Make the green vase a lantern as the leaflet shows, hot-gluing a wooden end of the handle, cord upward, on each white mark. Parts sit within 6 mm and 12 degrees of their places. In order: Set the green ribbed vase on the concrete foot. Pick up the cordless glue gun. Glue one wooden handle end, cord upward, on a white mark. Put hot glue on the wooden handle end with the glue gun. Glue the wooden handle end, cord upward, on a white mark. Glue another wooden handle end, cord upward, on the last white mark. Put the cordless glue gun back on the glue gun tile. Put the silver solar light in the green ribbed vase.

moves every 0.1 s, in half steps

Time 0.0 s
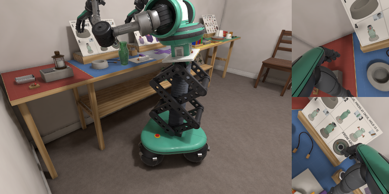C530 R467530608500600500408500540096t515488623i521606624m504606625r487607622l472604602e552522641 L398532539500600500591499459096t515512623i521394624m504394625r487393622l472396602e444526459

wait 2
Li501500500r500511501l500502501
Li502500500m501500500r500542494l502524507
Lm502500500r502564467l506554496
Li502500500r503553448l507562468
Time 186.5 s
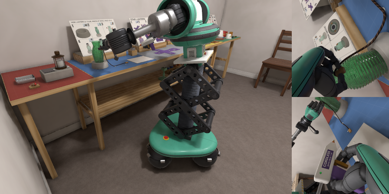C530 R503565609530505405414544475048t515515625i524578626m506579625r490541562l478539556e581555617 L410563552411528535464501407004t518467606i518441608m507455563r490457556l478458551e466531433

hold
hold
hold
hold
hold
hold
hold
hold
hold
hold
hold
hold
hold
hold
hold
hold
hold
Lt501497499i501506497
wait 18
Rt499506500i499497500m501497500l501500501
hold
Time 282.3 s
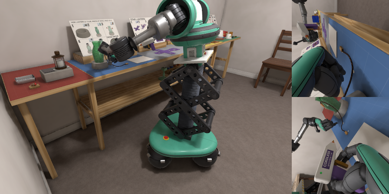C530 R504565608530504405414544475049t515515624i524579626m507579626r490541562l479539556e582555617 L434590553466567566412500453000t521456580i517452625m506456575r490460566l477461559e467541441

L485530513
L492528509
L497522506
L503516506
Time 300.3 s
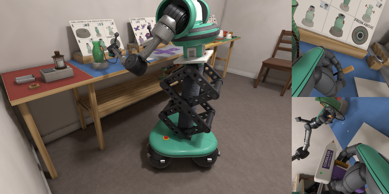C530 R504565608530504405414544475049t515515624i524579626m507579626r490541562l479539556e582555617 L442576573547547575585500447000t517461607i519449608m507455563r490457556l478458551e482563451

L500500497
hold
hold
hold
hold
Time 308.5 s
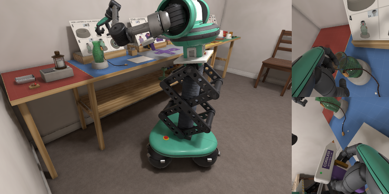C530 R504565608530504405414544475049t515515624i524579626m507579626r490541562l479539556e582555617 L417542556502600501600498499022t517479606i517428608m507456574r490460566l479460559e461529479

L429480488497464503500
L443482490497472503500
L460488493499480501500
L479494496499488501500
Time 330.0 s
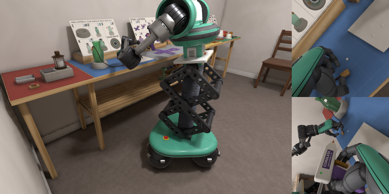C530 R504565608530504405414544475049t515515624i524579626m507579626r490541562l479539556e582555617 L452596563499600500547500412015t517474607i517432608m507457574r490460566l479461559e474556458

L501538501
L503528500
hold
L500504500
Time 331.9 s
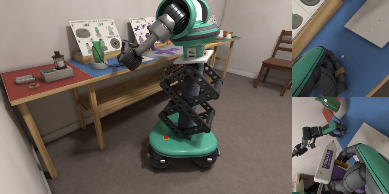C530 R504565608530504405414544475049t515515624i524579626m507579626r490541562l479539556e582555617 L452601564499600500547500412004t518467606i519441607m507457571r490460563l479461557e475558458

Lt500497499i501505499m500500497r500500497l501499498
Lm500500497l501500498
R497498497 Lt500496498m500500497r500500497l500500498
R477498487499502499500 L501492499i500505498m500500497l500500498
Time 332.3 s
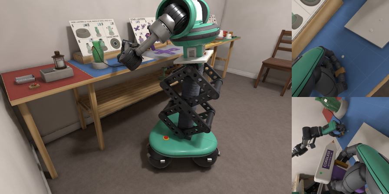C530 R504565608530504405414544475049t515515624i524579626m507579626r490541562l479539556e582555617 L452601564499600500547500412003t518467606i519441608m507457568r490460560l479461555e475558458

R454496473 L501478499499500501500
R432494458496504499500 L500458500497500506500m500500497r500499498l500499498
R418494447493506499500 L498442496495502511500
R411494443491508497500 L492436479491502522500
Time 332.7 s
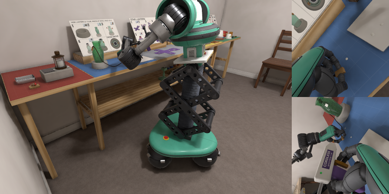C530 R491564601528500404414544475049t515515624i524579626m507579626r490541562l479539556e573557614 L452594563495600498547501412003t518467606i518441608m507457564r491459558l479460552e474556458

R408492443493510496500 L486438459487504529500i501505497m500499499r499499499l500499499e477470478
R406492442494510497500 L481446447484504534500
R408492441494508497500 L480452443483506536500
R409494442493508496500 L478460444483506536500m500499499r500499499l500499499
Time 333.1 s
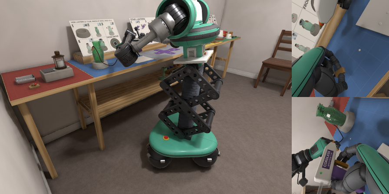C530 R471563589522495403414545478049t515515624i524579626m507579626r490541562l479539556e560559609 L448582553472595489544503410004t518467606i518441608m507456563r490459557l478459552e470550452

R408494443493508496500 L476464447484504534500
R411494446494508497500e437486474 L470474456484504534500
R418492447494508497500 L465480461483504536500
R435496458496508499500 L462486464483504536500
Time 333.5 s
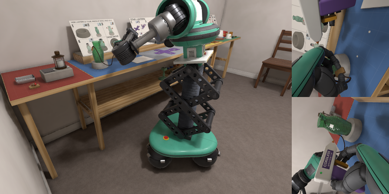C530 R453561578518489402414546479049t515515624i524579626m507579626r490541562l479539556e546556603 L441576543448583480540503408004t518467606i518441608m507455563r490458556l478458551e468546446

R452496469496506499500 L461486466483504536500
R468498481 L461488469483506536500
R477496487499504499500 L460490473484506537500
L456494480484504537500
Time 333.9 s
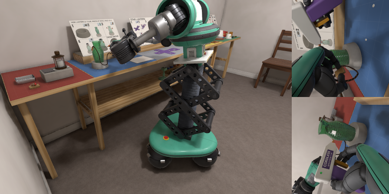C530 R445561573515487402413546481049t515515624i524579626m507579626r490541562l479539556e540554599 L431573536428564474536502407004t518467606i518441608m507455563r490458556l478458551e468543442

R497498497 L453500489484504534500
L452502493484504534500
L455502493485506533500e497492500
L464500494488504527500r500499499
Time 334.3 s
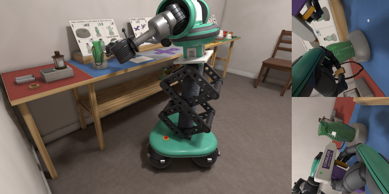C530 R444561573514487402413546481049t515515624i524579626m507579626r490541562l479539556e540554599 L421572535414542471533500405004t518467606i518441608m507455563r490458556l478458551e468543441

L472500495491504522500
hold
L496500499t499497499
hold
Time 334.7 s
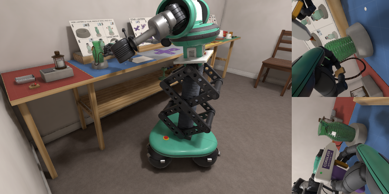C530 R444561573514487402413546481049t515515624i524579626m507579626r490541562l479539556e540554599 L417572534410532471531500405004t518467606i518441608m507455563r490457556l478458551e468542441

hold
hold
hold
R486496495
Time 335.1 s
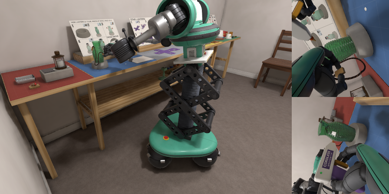C530 R444561573514487402413546481049t515515624i524579626m507579626r490541562l479539556e540554599 L417572534410532471531500405004t517467606i518441608m507455563r490457556l478458551e468542441

R474494489501498501500
R473494488
R478498491
R484502496
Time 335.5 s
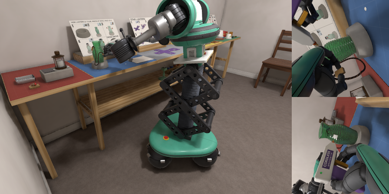C530 R439560571515488402413546481049t515515624i524579626m507579626r490541562l479539556e534550597 L417572534410532471531500405004t517467606i518441608m507455563r490457556l478458551e468542441

R490502496
R494500497
hold
hold
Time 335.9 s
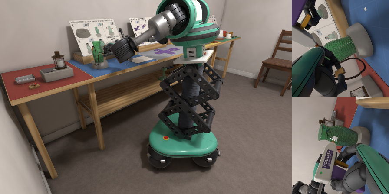C530 R438561570515488402413546481049t515515624i524579626m507579626r490541562l479539556e532549596 L417572534410532471531500405004t517467606i518441608m507455563r490457556l478458551e468542441

hold
R500500503t501510499i500494499m499493498
R500502503t502517498i500491499m499490498r499500499l500501499
R499500501t502522496i499489498m499488497r499500497l500500498
hold
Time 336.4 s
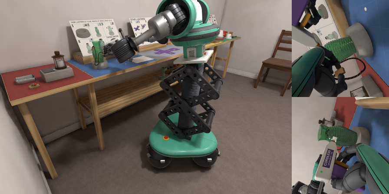C530 R437561571515488402413546481041t515520624i524576625m506576625r490541561l479540556e532548596 L417572534410532471531500405004t517467606i518441608m507455563r490457556l478458551e468542441

Ri499490498m500490497r500501497l500501498
Rm500490498r500501497l500501498
Rl500501498
hold
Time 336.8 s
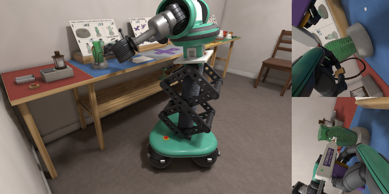C530 R437561571515488402413546481038t516521624i523575625m506575625r490542558l478541553e531548596 L417572534410532471531500405004t517467606i518441608m507455563r490457556l478458551e468542441

Rr500501498l500501498
hold
Rt500514497i500493499m500493498
Rt499510498i500495499m500495498
Rt499507499i500496500m500496499r500501500
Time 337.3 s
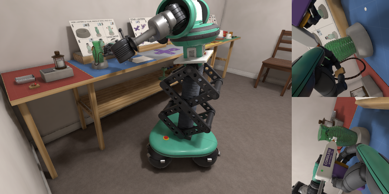C530 R437561571515488402413546481040t515521624i524575625m506576625r490542556l478542551e531548596 L417572534410532471531500405004t517467606i518441608m507455563r490457556l478458551e468542441

Rt499505499i500497500m500497499
Rt500505500i500497500r500500501
Rm500496499l501499501
Rt501506500i500497500m500496500r500499502l501499502
